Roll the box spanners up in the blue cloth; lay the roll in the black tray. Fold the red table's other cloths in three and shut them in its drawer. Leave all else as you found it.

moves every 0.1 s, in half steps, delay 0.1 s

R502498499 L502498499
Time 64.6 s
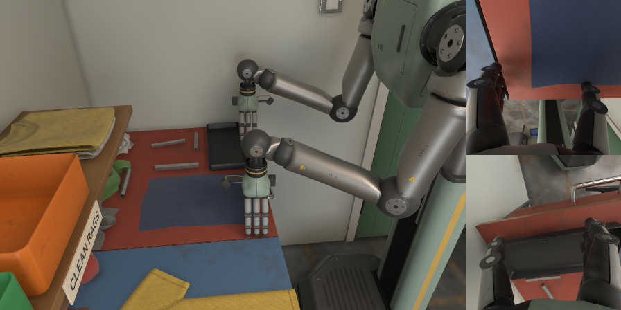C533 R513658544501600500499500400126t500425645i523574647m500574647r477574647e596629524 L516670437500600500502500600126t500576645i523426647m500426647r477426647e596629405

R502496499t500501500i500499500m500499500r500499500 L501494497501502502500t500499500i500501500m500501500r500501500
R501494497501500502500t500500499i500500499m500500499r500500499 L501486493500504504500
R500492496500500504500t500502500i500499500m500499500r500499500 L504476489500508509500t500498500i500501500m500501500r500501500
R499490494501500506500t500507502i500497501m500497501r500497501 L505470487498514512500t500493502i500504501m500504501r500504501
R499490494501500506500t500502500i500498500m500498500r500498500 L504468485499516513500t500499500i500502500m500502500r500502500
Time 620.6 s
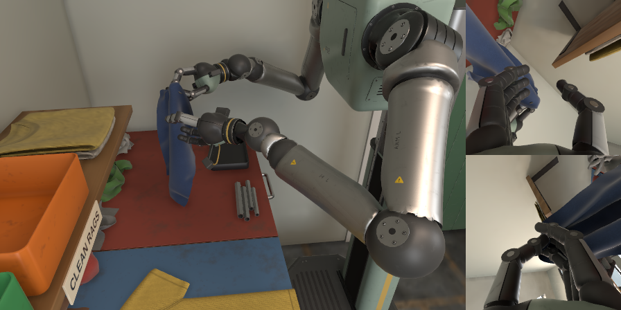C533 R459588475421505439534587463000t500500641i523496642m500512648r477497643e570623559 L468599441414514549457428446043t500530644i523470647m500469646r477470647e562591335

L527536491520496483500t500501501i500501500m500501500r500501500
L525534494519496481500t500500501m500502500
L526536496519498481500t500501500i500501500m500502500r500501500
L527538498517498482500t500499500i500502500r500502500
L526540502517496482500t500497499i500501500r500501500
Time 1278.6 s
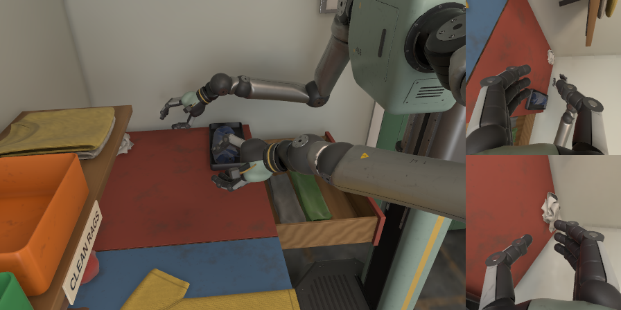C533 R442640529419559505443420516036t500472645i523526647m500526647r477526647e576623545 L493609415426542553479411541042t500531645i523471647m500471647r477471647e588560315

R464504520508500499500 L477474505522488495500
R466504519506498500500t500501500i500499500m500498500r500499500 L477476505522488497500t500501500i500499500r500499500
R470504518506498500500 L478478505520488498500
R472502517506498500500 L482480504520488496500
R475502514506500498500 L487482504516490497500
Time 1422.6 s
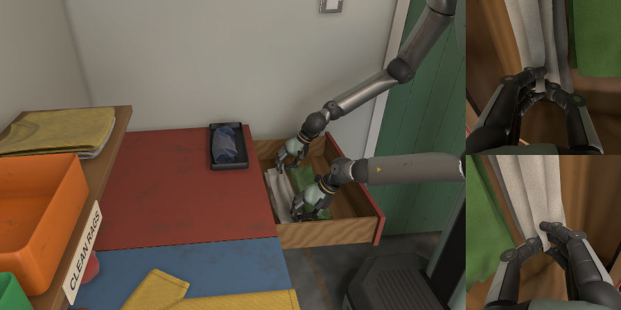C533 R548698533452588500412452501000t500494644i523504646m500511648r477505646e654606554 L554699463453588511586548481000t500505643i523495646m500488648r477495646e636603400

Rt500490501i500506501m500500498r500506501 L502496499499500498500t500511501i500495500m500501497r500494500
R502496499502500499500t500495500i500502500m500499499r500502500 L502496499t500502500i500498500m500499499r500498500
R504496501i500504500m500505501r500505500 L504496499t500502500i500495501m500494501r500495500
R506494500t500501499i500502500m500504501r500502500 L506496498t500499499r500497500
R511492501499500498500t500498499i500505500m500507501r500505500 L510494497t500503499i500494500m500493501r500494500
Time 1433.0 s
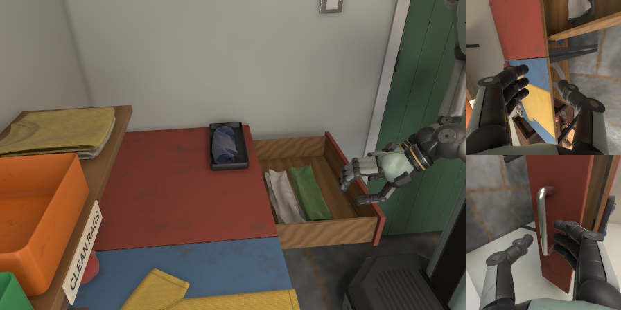C533 R626692512421561493439421495031t500475645i523525647m500524647r477524646e711591557 L575633416427567514565574485049t500534645i523467647m500467647r477467647e661573333

R480514498t500504499i500498500m500498500r500497500
R482514497t500500501r500500501
R483512499t500501500r500499500
R485510500t500506498i500497499m500497499r500497499
R488510502t500501500i500499500m500499500r500499500
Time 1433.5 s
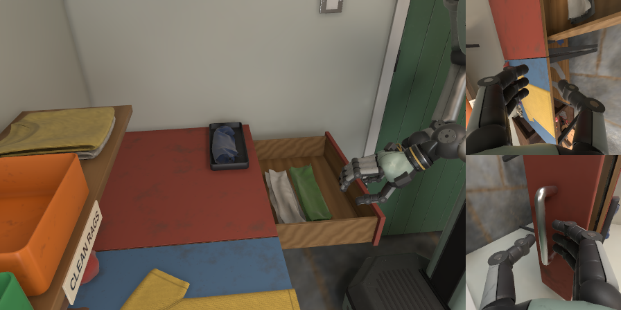C533 R621696512421561493439421495027t500477645i523523646m500522646r477523647e708594555 L575633416427567514565574485049t500534645i523467647m500467647r477467647e661573333

R494506500t500504499i500498499m500498499r500497499
Rt500497501i500500501m500500501r500500501
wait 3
Ri500499500m500499500r500499500
Rt500501501
R501500502i500497500m500497500r500497500
Rt500501500i500498500m500498500
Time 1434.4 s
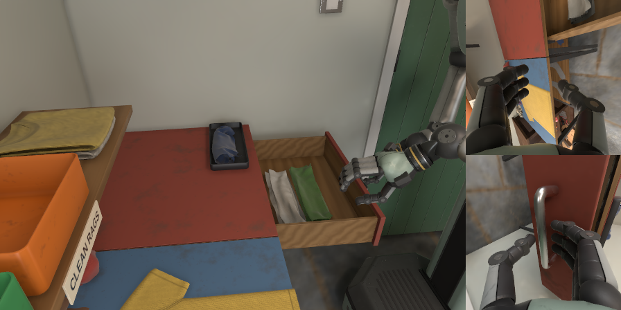C533 R620697512421561493439421495025t500478645i523521647m500520647r477520647e707595555 L575633416427567514565574485049t500534645i523467647m500467647r477467647e661573333

Rt500505498i500496499m500496499r500496499
Rt500502500i500498500m500499500r500499500
Rt500502500i500498500m500498500r500498500
Rr500499500
Rt500504499i500497499m500497499r500497499
Rt500501500i500499500m500499500r500499500
Rt500503499i500498499m500498499r500498499
Rt500500501i500499500m500499500r500499500
Ri500500501m500501500r500499500
Rt500503499i500498500m500498500r500498500
Rt500501500i500499500m500499500r500499500
Rt500502499m500500501
Rt500505498i500497499m500499499r500498499
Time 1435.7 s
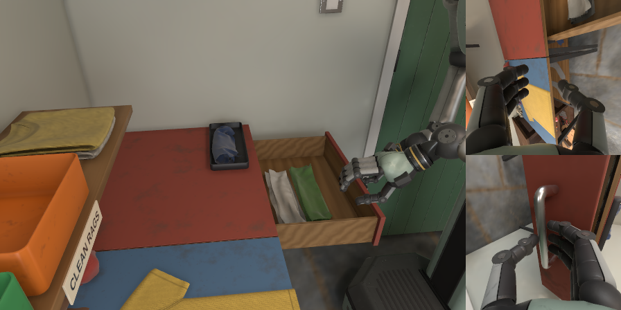C533 R620697512421561493439421495014t500484644i523515647m500515647r477514646e707595555 L575633416427567514565574485049t500534645i523467647m500467647r477467647e661573333

Rt500509497i500495499m500496499r500496499
Rt500510496i500495498m500495498
Rt500509497r500496499
Ri500496499r500495499
Ri500496499
R501498502
Rr500496498
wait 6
R496498501
R485498500
R473498500
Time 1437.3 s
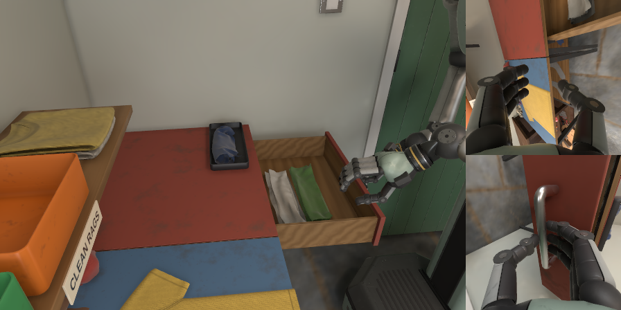C533 R619697512422562493439421495009t500486644i523512646m500513645r477512646e706595555 L575633416427567514565574485049t500534645i523467647m500467647r477467647e661573333

R461496497
R455496497t500509497m500498500
R453494496
R451494497i500499500r500499500
R511500501500500500500m500499500
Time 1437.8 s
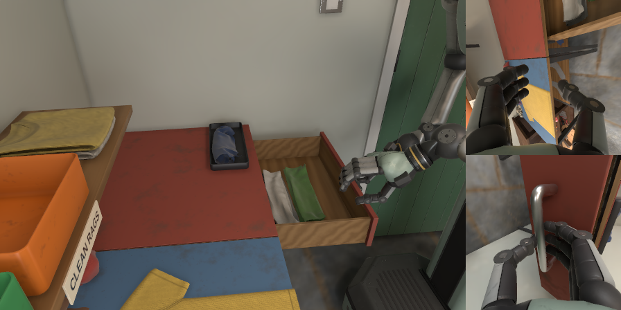C533 R609698511422562493438421495006t500486644i523509645m500510645r477509644e701599554 L575633416427567514565574485049t500534645i523467647m500467647r477467647e661573333

hold
Rt500509496i500497499m500498499r500496499
Rt500508497i500497499m500497499
Ri500497499
hold
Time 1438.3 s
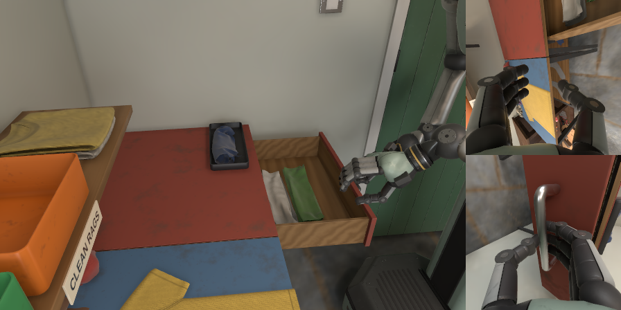C533 R611698511422562493438421495004t500489644i523509646m500510645r477510645e703598554 L575633416427567514565574485049t500534645i523467647m500467647r477467647e661572333

Rt500509496i500497499r500496499
R496496501t500515493i500494498m500494498r500493498
R487496500t500518491i500492497m500492497r500492497
R477494499t500518491i500492497r500492497
R466492498m500494498
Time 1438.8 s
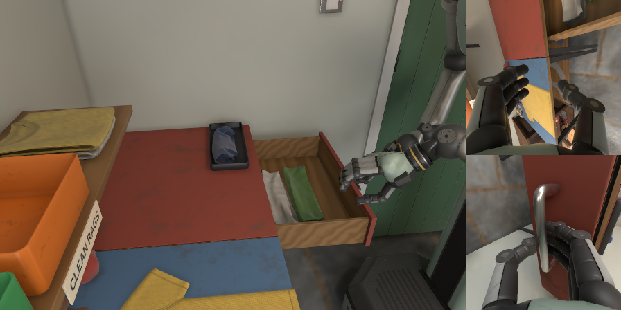C533 R611698511422562493438422495000t500490643i523506645m500507644r477506645e702598554 L575633416427567514565574485049t500534645i523467647m500467647r477467647e661573333

R457492497t500517491r500495498
R455492495i500496498
R453492496
R453492496t500517491
R453490496
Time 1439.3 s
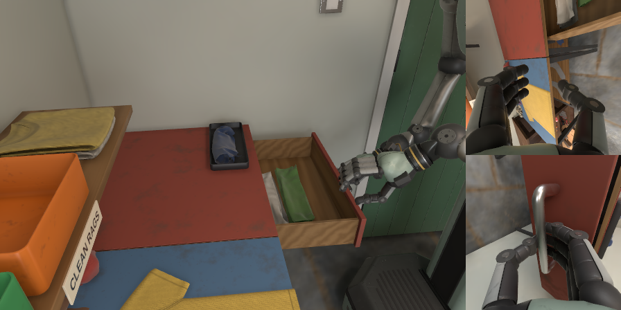C533 R600699510422562493438422495000t500491643i523502643m500505644r477503644e696602552 L575633416427567514565574485049t500534645i523467647m500467647r477467647e661572333

R453490498
R453490496
R453490496
R451490497
R453490496
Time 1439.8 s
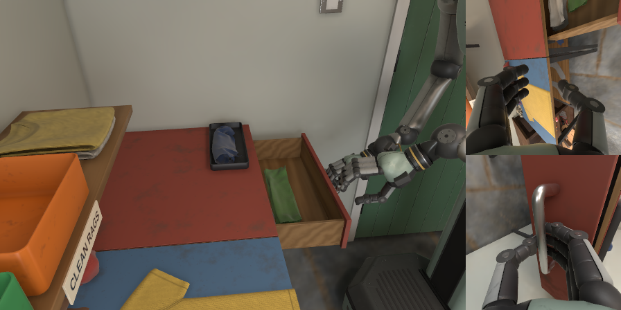C533 R589699509422562493438422494000t500491643i523502643m500505644r477503643e690604551 L575633416427567514565574485049t500534645i523467647m500467647r477467647e661572333

R453490496
R453490498
R453490498
R451490497
R451490499
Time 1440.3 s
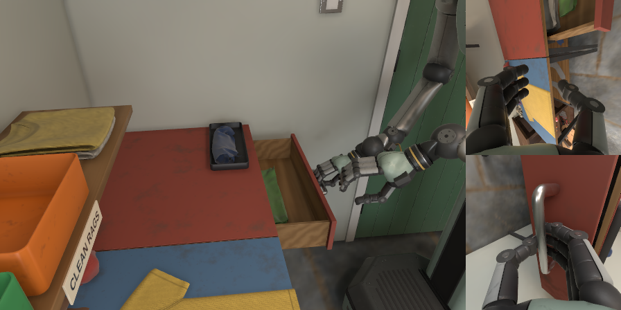C533 R577699508422562493438422495000t500492643i523502643m500505644r477502643e681608548 L575633416427567514565574485049t500534645i523467647m500467647r477467647e661572333

R453490498m500495498
R453488498
R453488498
R451490499
R451488499
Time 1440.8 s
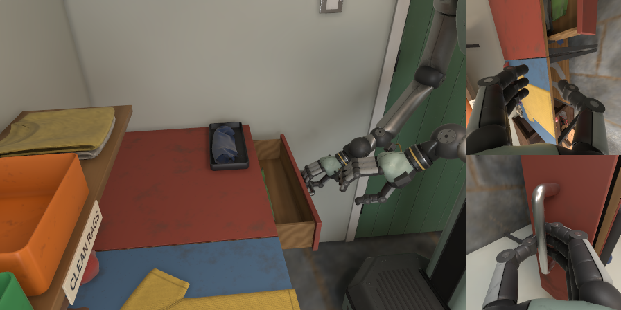C533 R566699507422562493438422495000t500492643i523502643m500505644r477502643e675609545 L575633416427567514565574485049t500534645i523467647m500467647r477467647e661572333

R451488499
R451488499
R451488499
R451488499
R451488499
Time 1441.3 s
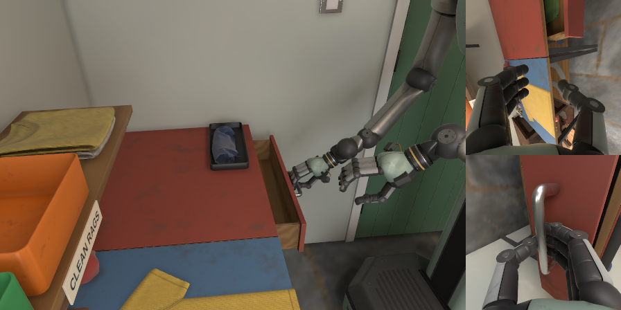C533 R555699506422562493438422494000t500492643i523501643m500505644r477502643e666611542 L575633416427567514565574485049t500534645i523467647m500467647r477467647e661572333

R451488499
R456488499
R458488501
R465488501
R469488501
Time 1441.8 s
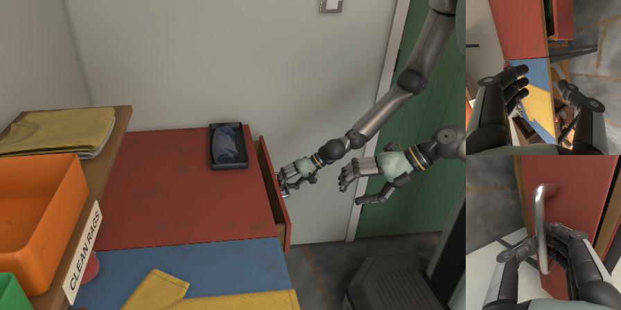C533 R543699505422562493438422494000t500492643i523501643m500505644r477502643e657611538 L575633415427567514565574485049t500534645i523467647m500467647r477467647e661572333

R479488500
R488488502
hold
hold
hold
R490488503
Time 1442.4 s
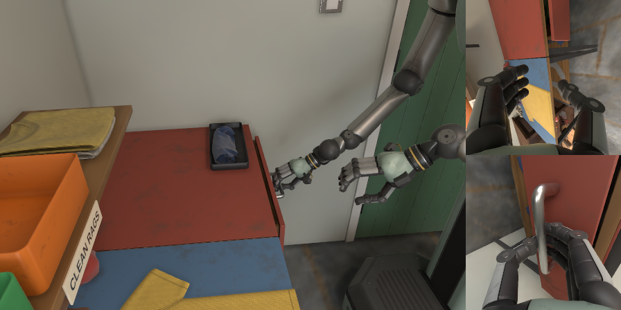C533 R540699505422562493438422494000t500492643i523501643m500505644r477502643e654611537 L575633416427567514565574485049t500534645i523467647m500467647r477467647e661572333

R486488502
R484488501
R484488501
R484488501
R484488501
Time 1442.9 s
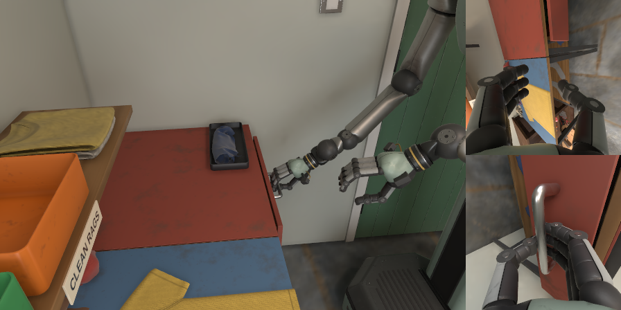C533 R537699505422562493438422494000t500492643i523501643m500506644r477502643e652611536 L575633415427567514565574485049t500534645i523467647m500467647r477467647e661572333

R484488501
R484488503
R484488503
R482488502
R482488502
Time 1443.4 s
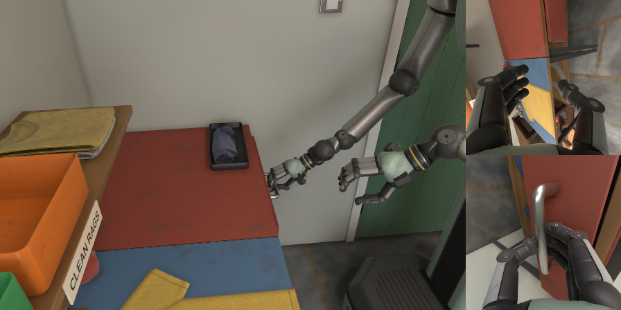C533 R534699504422562493438422494000t500492643i523501643m500506644r477502643e648611535 L575633416427567514565574485049t500534645i523467647m500467647r477467647e661572333

R484488503
R484488503
R484488503
R484488501
R484488503
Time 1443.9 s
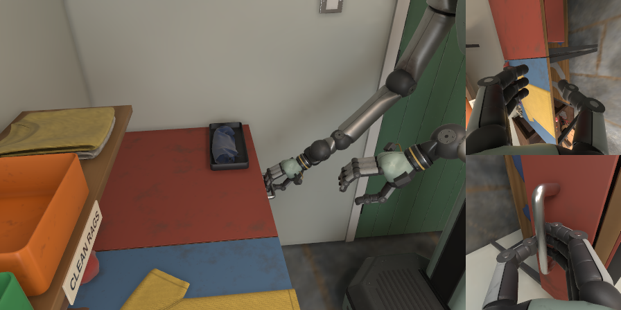C533 R531699504422562493438422494000t500492643i523501643m500506644r477502643e645610533 L575633415427567514565574485049t500534645i523467647m500467647r477467647e661572333

R484488503
R484486501
R481486500i500499500r500499500
R503498501500500500500
R503498501t500516492
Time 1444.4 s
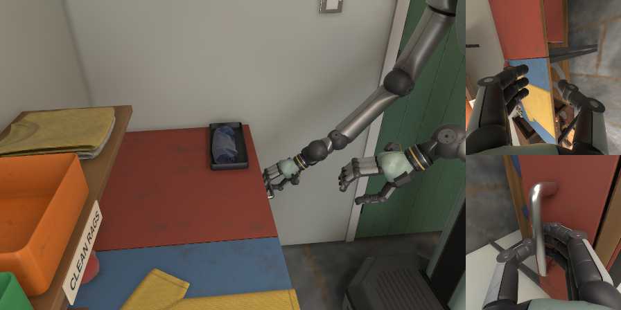C533 R529699504422562493438422494000t500493642i523500642m500506645r477500642e644610532 L575633416427567514565574485049t500534645i523467647m500467647r477467647e661572333

Rt500516492i500499500m500493497r500499500
Rm500492497
hold
Ri500499500r500499500
Rt500512493i500500501m500493497r500500501
Rt500506497i500503502m500496499r500503502
Rt500502499i500505503m500499500r500506502
R500492500t500500499i500506502m500500501r500506502
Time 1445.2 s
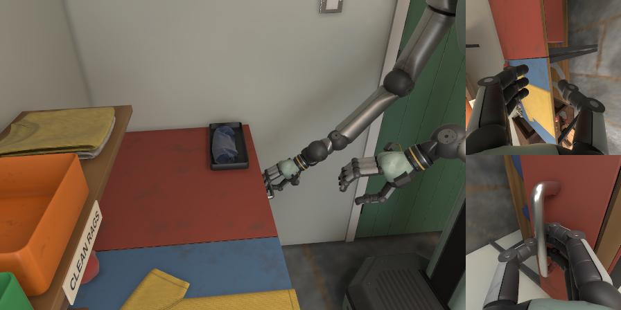C533 R529700504422562493438422494000t500495642i523499643m500508645r477499643e643610532 L575633416427567514565574485049t500534645i523467647m500467647r477467647e661572333

Rt500497501i500507502m500502501r500507502
Rt500494502i500508502m500504501r500507502
Rm500503501
Rt500493501i500507501m500505500r500507501
Rt500494501
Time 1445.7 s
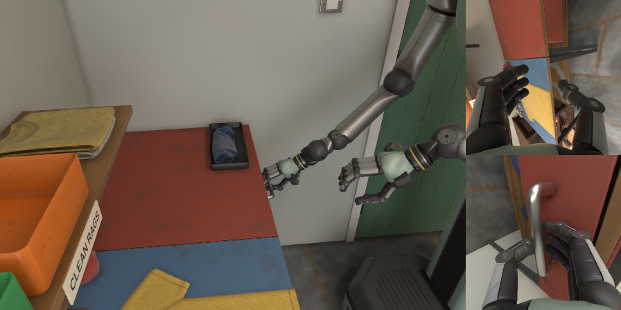C533 R529699504422562493438422494005t500488644i523509646m500511647r477509646e643610533 L575633416427567514565574485049t500534645i523467647m500467647r477467647e661572333

Rt500497500
Rm500501500
Rt500499500i500503500m500502500r500503500
R504498501i500502500m500501500r500502500
Rt500496500i500505500m500504500r500504500
hold
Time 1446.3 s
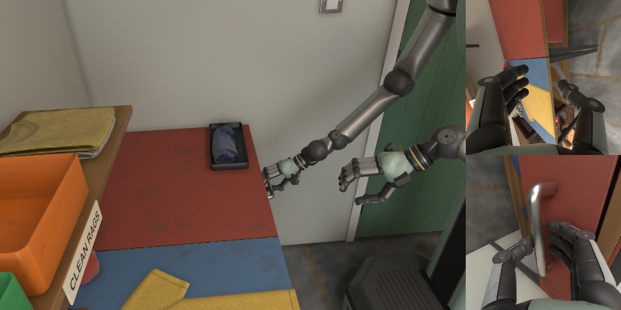C533 R529699504422562493438422494014t500483645i523515647m500515646r477515647e644610533 L575633415427567514565574485049t500534645i523467647m500467647r477467647e661572333

Ri500503500
Rt500499500i500501500m500501500
Rt500497500i500503500m500503500r500503500
R503498501r500503500
hold
Rt500499500r500501500
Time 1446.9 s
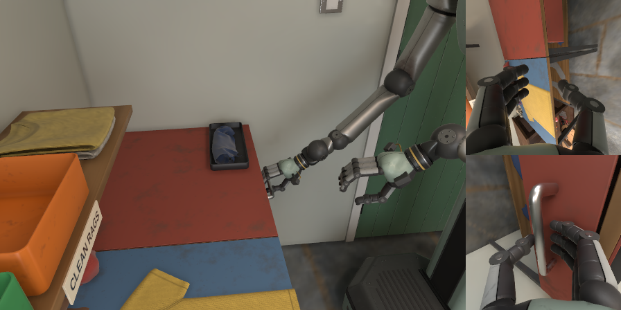C533 R529699504422562493438422494024t500478645i523520646m500520646r477520647e644610533 L575633415427567514565574485049t500534645i523467647m500467647r477467647e661572333

R501496502t500497500i500504500m500503500r500503500
hold
Ri500504500
Rt500499500
Rt500499500i500505501m500504501r500504501
Rt500499500i500505501
Ri500505501m500504501r500504501
Ri500505501m500504501r500504500
Rr500504500
Ri500505501m500504500r500504500
R498496501
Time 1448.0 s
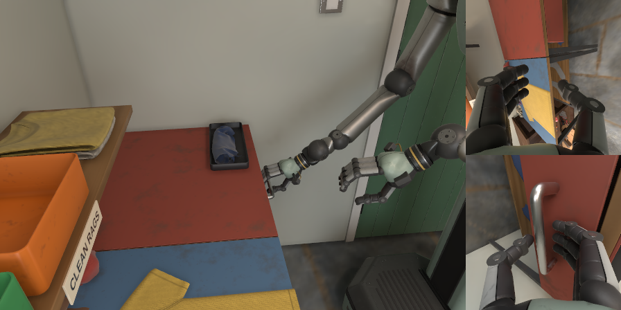C533 R530699504422563493438422494032t500475645i523524646m500524646r477524646e644610533 L575633416427567514565574485049t500534645i523467647m500467647r477467647e661572333

Rr500504501
R498496501m500504501
R504492501
R511486501t500499500i500505501m500504501r500504501
R520482502i500504501
R528480504t500498500i500501500m500501500r500500499
R531478505i500498500m500499500r500499500
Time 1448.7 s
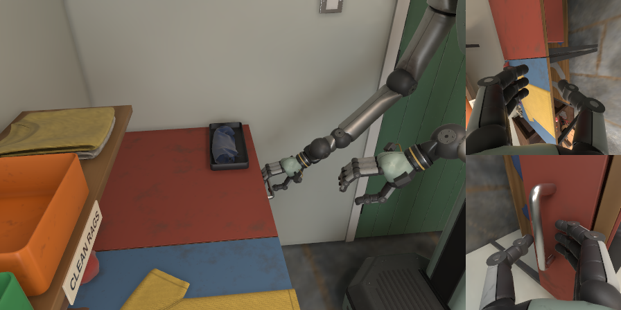C533 R532697504422562493438422494036t500474645i523528647m500527647r477527647e648610535 L575633415427567514565574485049t500534645i523467647m500467647r477467647e661572333

R532476502t500498500
R534474502t500497500i500500499m500501500r500501500
R535474504t500499500i500500499m500499500r500500499
R533474504t500496500i500503500m500503500r500503500
R533474504t500499500i500501500m500500499r500501500
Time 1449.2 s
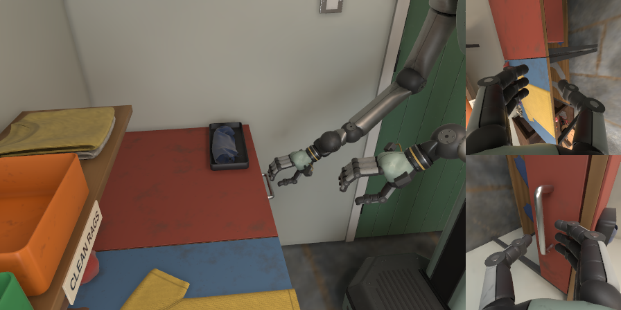C533 R541689505422563493438422494038t500471645i523527646m500527647r477527646e660611542 L575633415427567514565574485049t500534645i523467647m500467647r477467647e661572333

R532474502t500496499i500504500m500504499r500504500
R532474502t500499500i500501500m500501500r500501500
R530474503t500496500i500504500m500504500r500504500
R531474505t500499500i500501500m500501500r500501500
R530476503t500496500i500504500m500504500r500504500
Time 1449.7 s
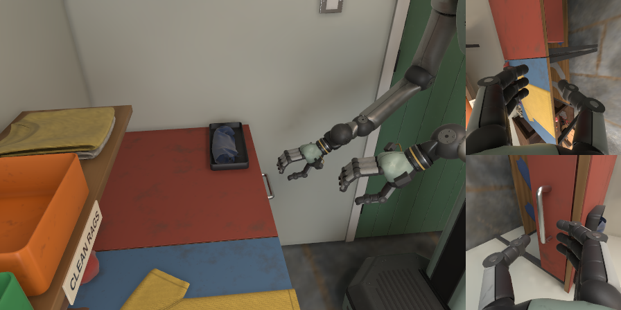C533 R550683506422562493438422494045t500468645i523531647m500530647r477531647e669609547 L575633416427567514565574485049t500534645i523467647m500467647r477467647e661572333

R528480502t500499500i500501500m500501500r500501500
R524482503t500496500i500504500m500504500r500504500
R520484502t500494500i500506500m500506500r500506500
R513490500
hold
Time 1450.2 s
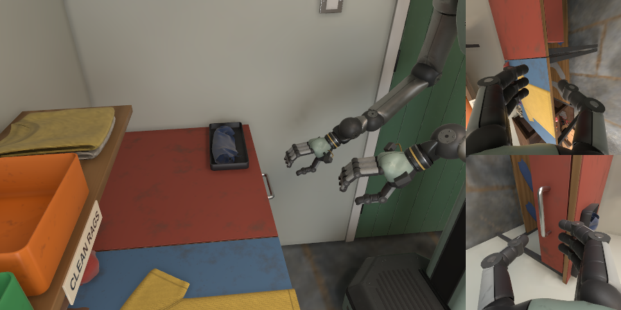C533 R556678507422562493438422494052t500465645i523534647m500534646r477534647e674608550 L575633416427567514565574485049t500534645i523467647m500467647r477467647e661572333

hold
hold
hold
R503498501
hold
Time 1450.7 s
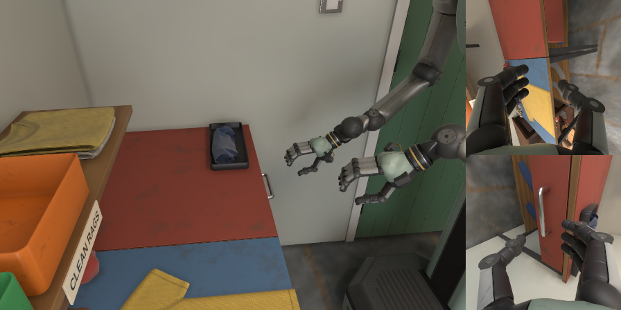C533 R556678506422562493438422494059t500461645i523538646m500538646r477538646e675608550 L575633416427567514565574485049t500534645i523467647m500467647r477467647e661572333

hold
hold
hold
hold
hold
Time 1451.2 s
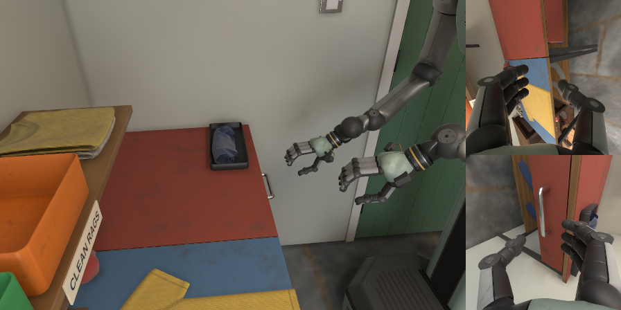C533 R556678506422562493438422494059t500461645i523538646m500538646r477538646e675608550 L575633416427567514565574485049t500534645i523467647m500467647r477467647e661572333

done
